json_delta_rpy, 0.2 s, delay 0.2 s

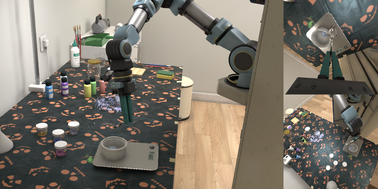R 620 -248 140, 2 30 -95, -99 -11 -5, 7. Camera 1222 587 663, -57 -73 -38, -80 60 5

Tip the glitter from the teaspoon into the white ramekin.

{"arm": {"position": {"x": -18.0, "y": -10.3, "z": -11.1}, "rotation": {"roll": -5.7, "pitch": -1.1, "yaw": 6.3}, "grip": 0.00}}
